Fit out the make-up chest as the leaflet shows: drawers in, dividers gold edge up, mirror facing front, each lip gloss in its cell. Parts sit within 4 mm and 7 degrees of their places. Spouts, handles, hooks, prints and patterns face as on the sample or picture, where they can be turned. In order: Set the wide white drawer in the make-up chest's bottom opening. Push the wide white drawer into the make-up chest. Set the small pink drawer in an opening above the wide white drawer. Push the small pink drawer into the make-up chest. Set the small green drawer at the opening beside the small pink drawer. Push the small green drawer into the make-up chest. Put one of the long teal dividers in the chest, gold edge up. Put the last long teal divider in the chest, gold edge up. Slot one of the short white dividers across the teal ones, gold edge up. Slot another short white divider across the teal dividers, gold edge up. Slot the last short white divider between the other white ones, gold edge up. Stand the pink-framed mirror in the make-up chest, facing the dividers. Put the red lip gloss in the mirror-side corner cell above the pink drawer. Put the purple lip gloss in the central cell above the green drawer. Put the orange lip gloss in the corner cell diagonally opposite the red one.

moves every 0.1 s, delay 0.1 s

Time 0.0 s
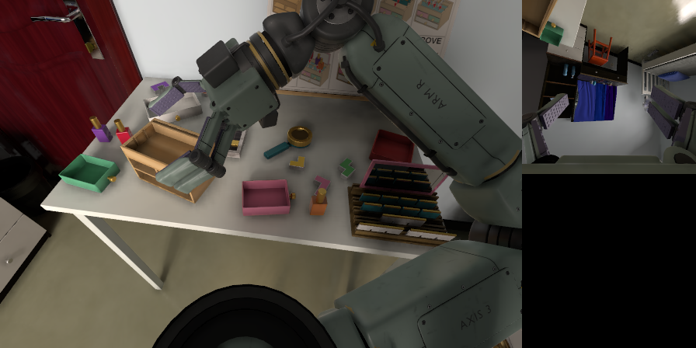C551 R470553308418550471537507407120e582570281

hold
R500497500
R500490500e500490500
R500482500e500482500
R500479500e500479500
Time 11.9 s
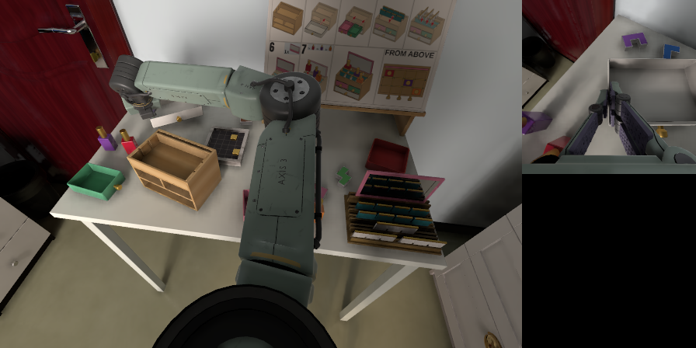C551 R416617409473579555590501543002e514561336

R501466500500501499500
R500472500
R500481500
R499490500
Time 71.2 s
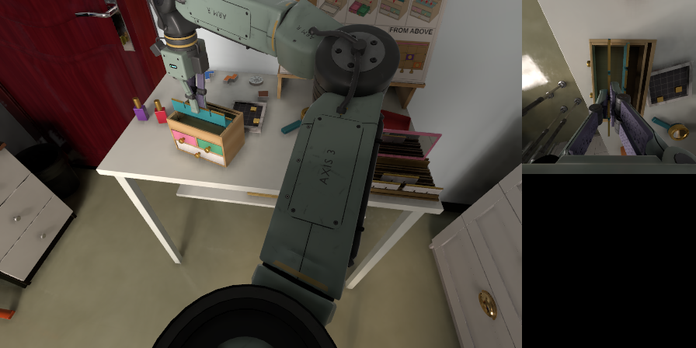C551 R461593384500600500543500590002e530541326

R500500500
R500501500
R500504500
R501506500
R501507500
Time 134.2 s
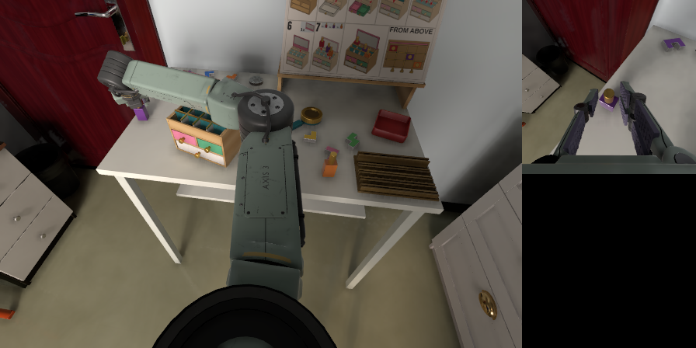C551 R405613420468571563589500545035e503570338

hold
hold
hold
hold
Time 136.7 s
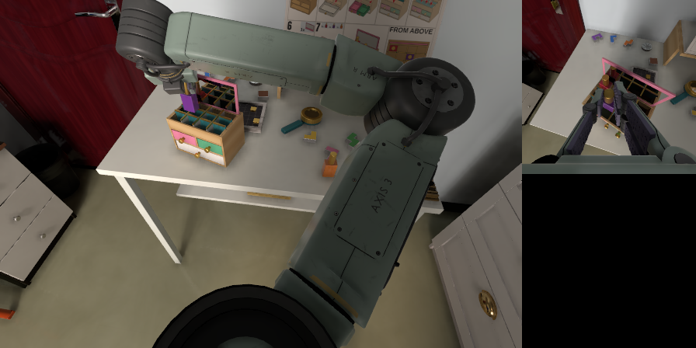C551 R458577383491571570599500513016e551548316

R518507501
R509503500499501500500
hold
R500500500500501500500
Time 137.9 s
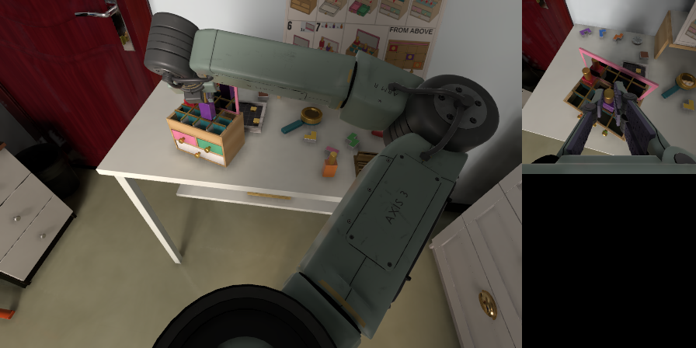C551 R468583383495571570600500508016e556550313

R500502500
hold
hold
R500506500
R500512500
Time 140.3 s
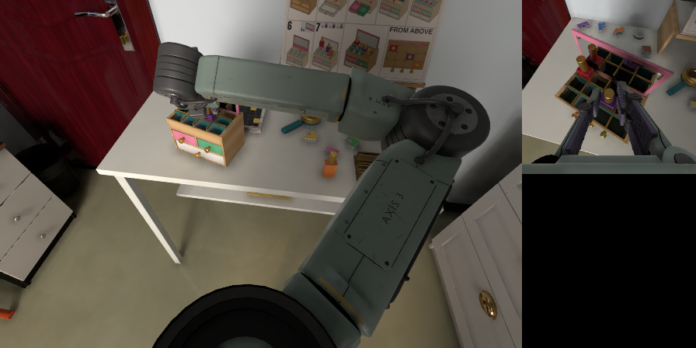C551 R468590383495571570600499508026e557554313

R515469494
R528469496
R539472495500499501500
R547488494500498501500
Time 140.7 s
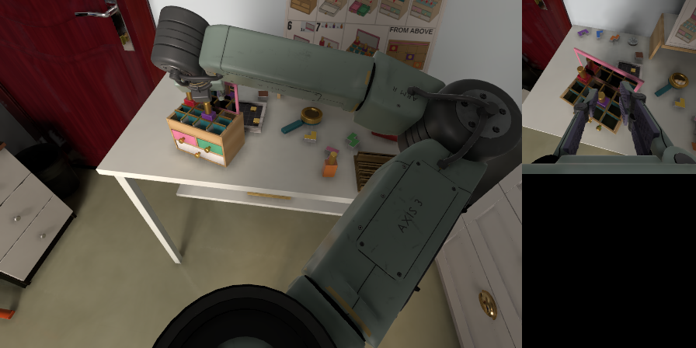C551 R474578380495571570600499508035e561549308

R551506493
R550518493500499500500
R551522491500499500500
R549523489500498500500
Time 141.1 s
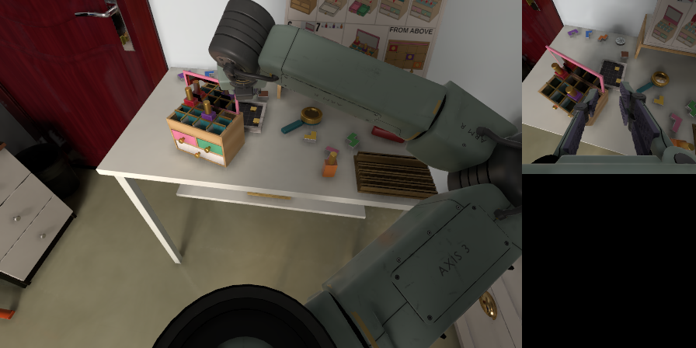C551 R491577378493571570599500510035e575557292

R549524487
R549523485500499500500
R548522484500499500500e516525447
R546522483e511524448
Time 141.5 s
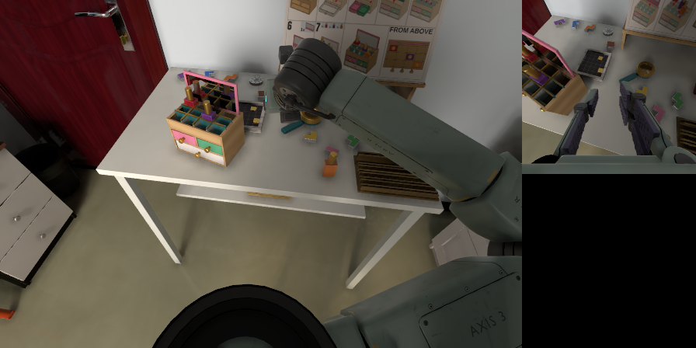C551 R514587372491571570599500512035e585570272

R547523482499499500500e507527449
R544521481499498500500e503528452
R543520481e500525453
R537517482500499500500e497520459
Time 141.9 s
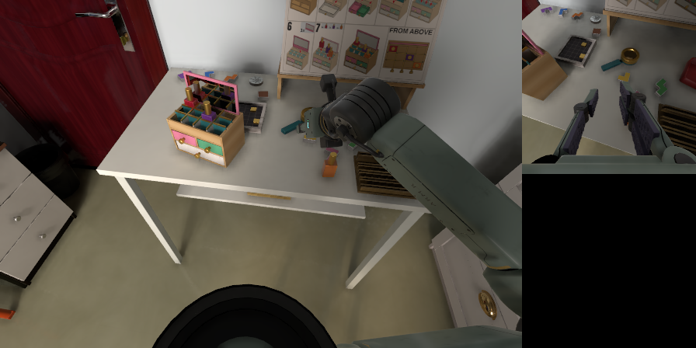C551 R533596364490571570599500515035e588581251

R529514485e496515468
R521511489e497511476
R514507493
R508504496
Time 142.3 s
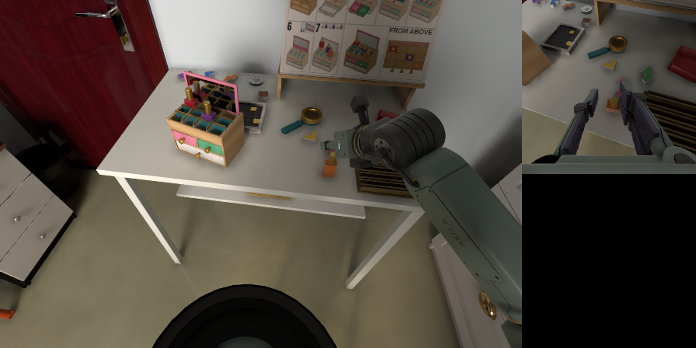C551 R546602358489571570599500516035e587588237

hold
R500500500500500500500
R500500500
R500501500
R500508501
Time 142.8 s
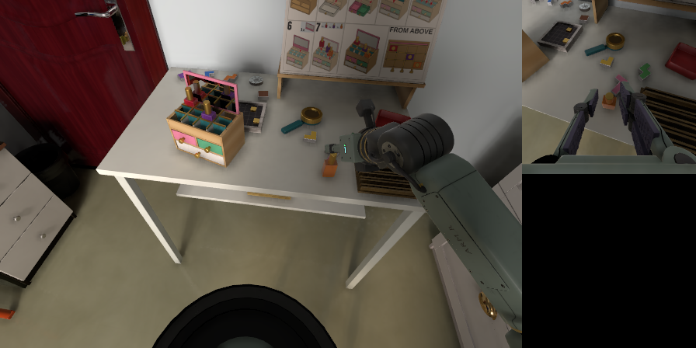C551 R548603357489571570599500516035e587589235

R500515503
R500519504
R500519505
R499516504
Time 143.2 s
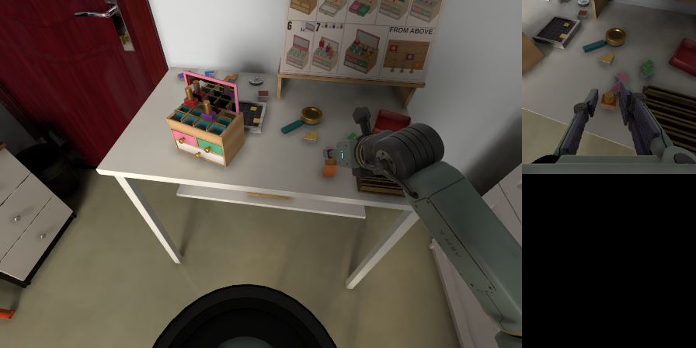C551 R548609358489571570599500516035e586592235

R499511503
R500506501
hold
hold
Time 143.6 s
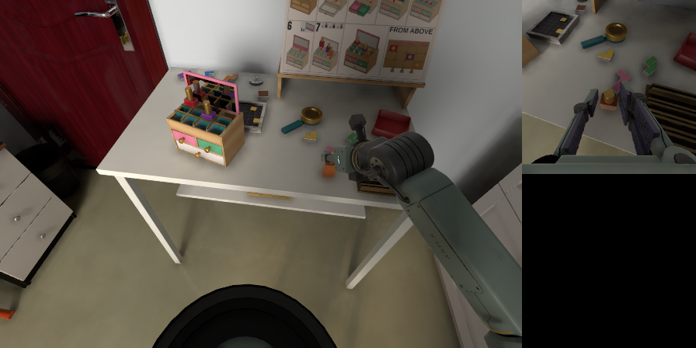C551 R548613359489571570599500516035e586595235

R500500500500500500475
hold
hold
hold
hold
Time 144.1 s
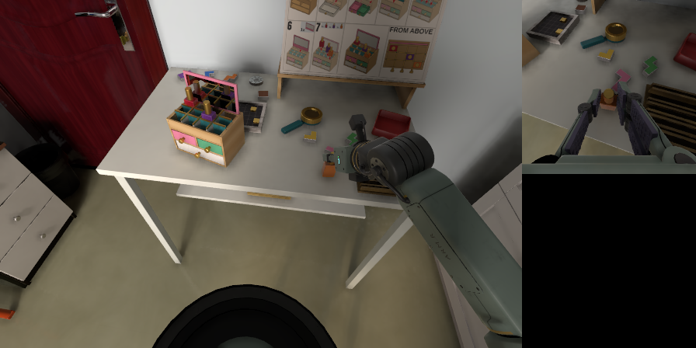C551 R548613359489571570599500516023e586595235

hold
hold
hold
R497491501500501500500
R493481503
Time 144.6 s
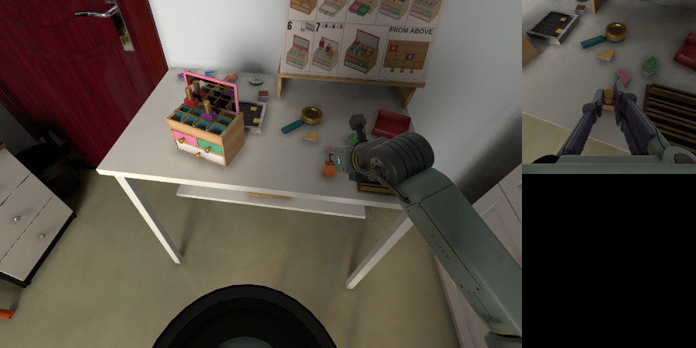C551 R548613359489571570599500516016e586595235

R482475507500503500500
R471475511500505500500
R460474515500506499500
R456475515500507500500
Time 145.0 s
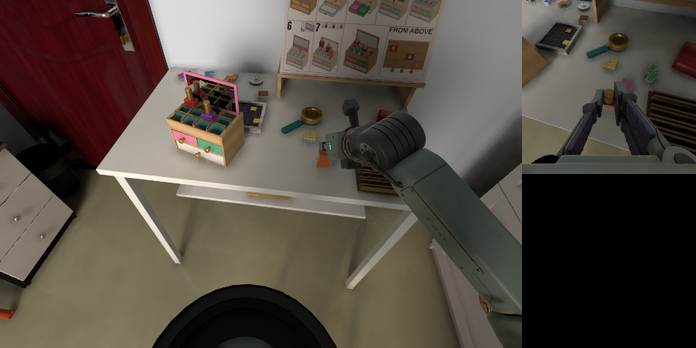C551 R541605362492571570599500511016e588588243

R454475515500508500500
R454476513501507500500
R453475511501507500500
R454475510500507500500
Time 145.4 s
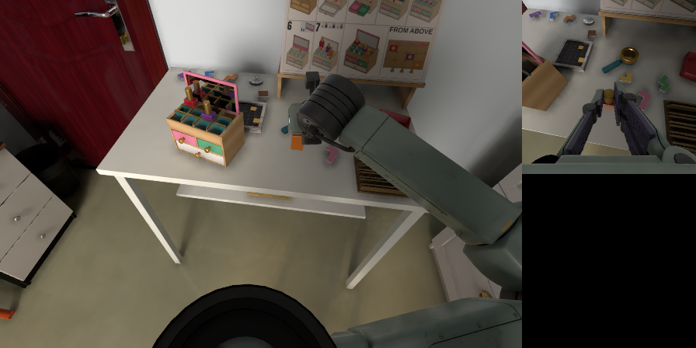C551 R522594368499571570600500501016e587575266

R453475509500508500500
R453476507500508500500
R454476505500508501500
R453477503500507501500
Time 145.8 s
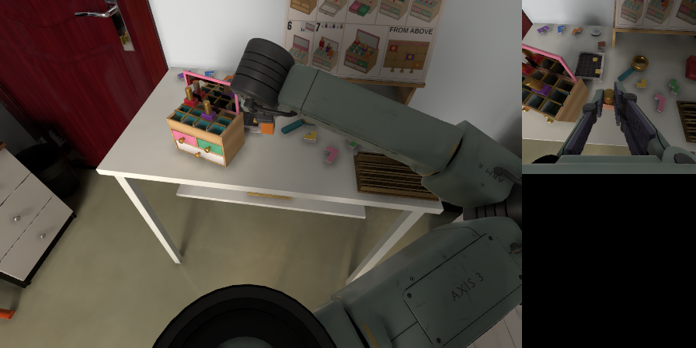C551 R503584372507571570599500490016e578561289

R453484502501507500500
R453492500501508500500
R459502499500507500500
R468508499500505500500
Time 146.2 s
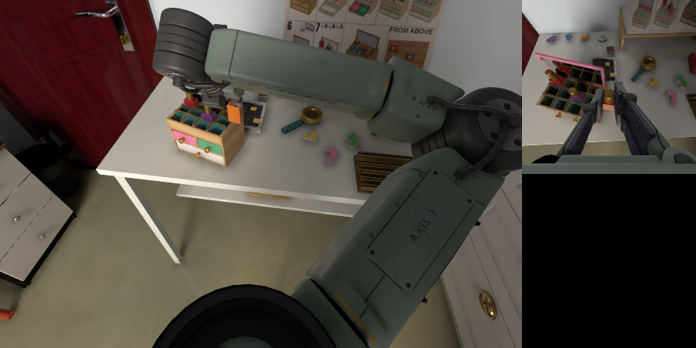C551 R484577372515570569598500479016e561549308

R477509499500503500500
R484507499500502500500
R493503499
R498501499
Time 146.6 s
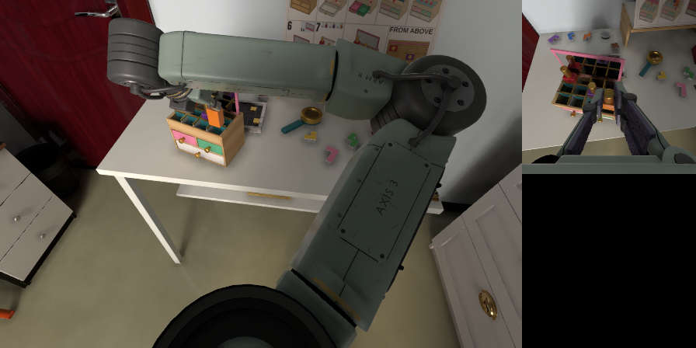C551 R473580372519571568596500473016e550546316

hold
hold
R500503500499500499500
R500506500499500498500
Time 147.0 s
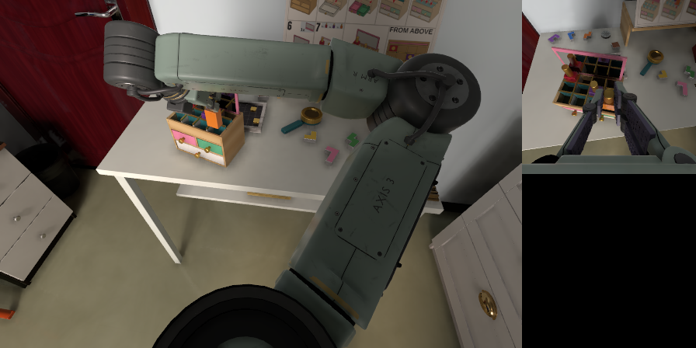C551 R473580372519571568596500473016e550546316

R500506500
R499506500
R499505500
R500505500
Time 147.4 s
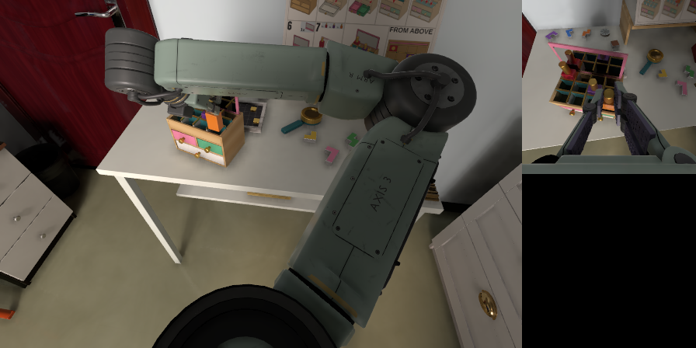C551 R472583372520571568596498473016e549546317

hold
R500501500
hold
hold
R500506500
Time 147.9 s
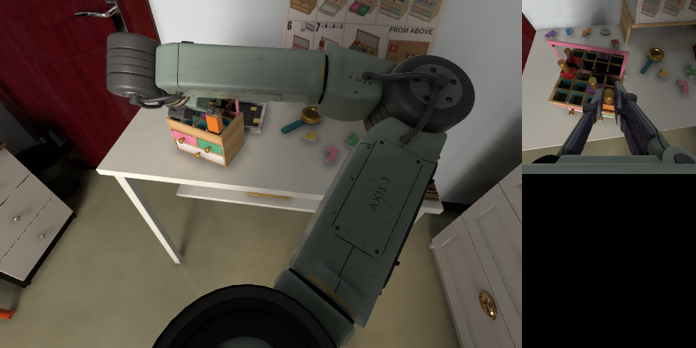C551 R472584372520571568596498473016e549546317

R500512500
R500515500
R500514500
R500512500
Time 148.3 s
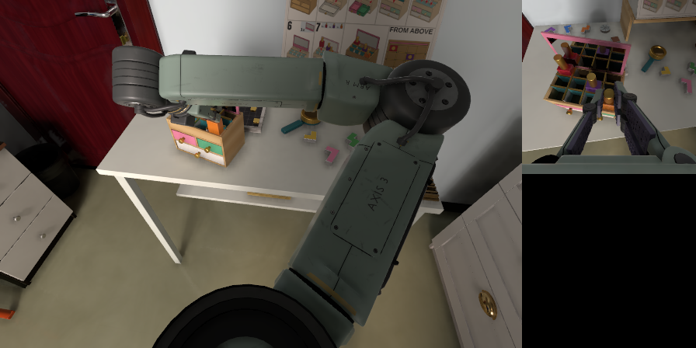C551 R472588372520571568596498473016e549548318

R500509500
R500504500
hold
hold
R500501500499500500510
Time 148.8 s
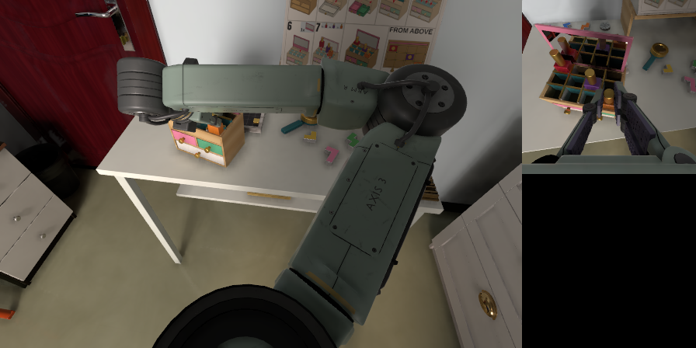C551 R472591372520571568596498473016e550550318

hold
R500501500
hold
hold
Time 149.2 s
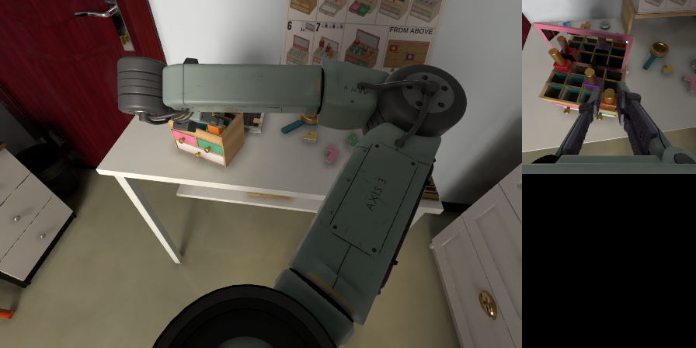C551 R472592372520571567596498473026e550550318

hold
R499491498
R498482495
R498477491
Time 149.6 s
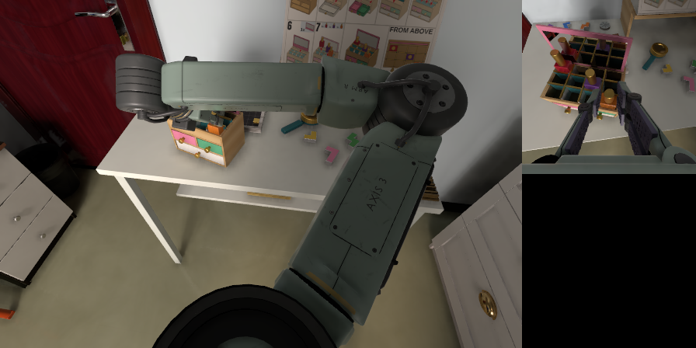C551 R472589371520571567596498473026e550549318

R499477487500500499540
R500480481500500499540
R500483475500500500540
R501486472500500500540
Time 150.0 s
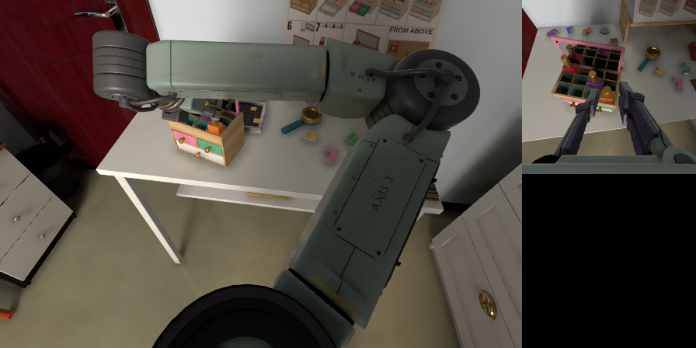C551 R472581365520571567596497474036e549545317

R502487471500500500540
R502487471500500500540e502485491
R501486471500501500540e501473485
R501487471500501500540e500474485
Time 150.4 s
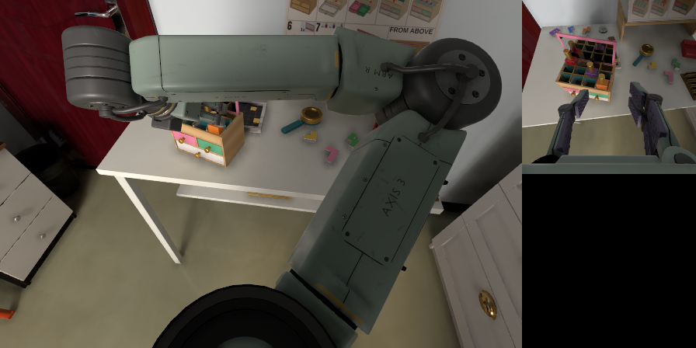C551 R472575353520571568596498474070e550540314

R501489474499500500540
R501491480499500500536
R501494486
R500497493
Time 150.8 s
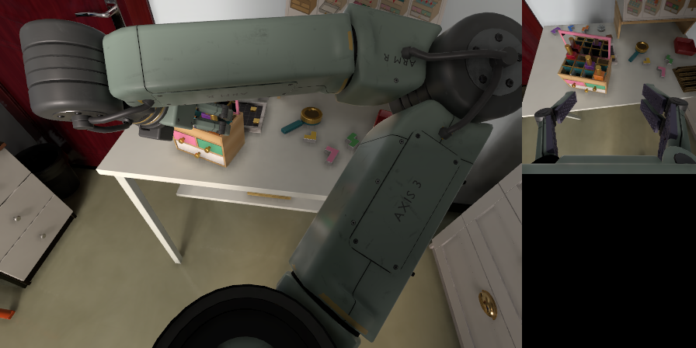C551 R473570343520571568596498474106e550533309

R500499498
hold
hold
hold
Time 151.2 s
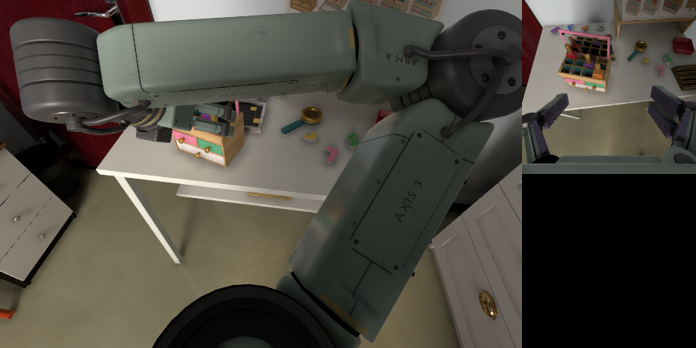C551 R473570342520571567596498473120e550532309

hold
hold
hold
hold
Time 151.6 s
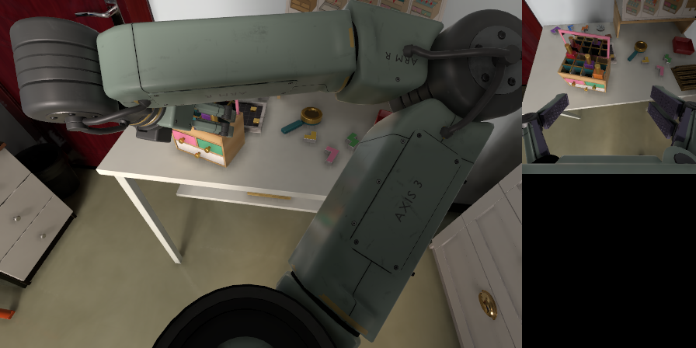C551 R473570342520571567596498473120e550532309

hold
hold
hold
hold
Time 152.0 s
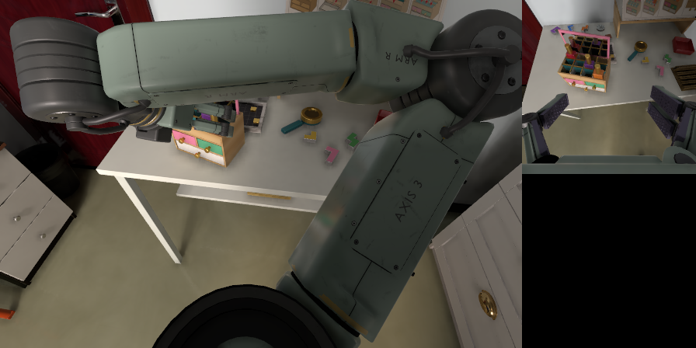C551 R473570342520571567596498473120e550532309

done
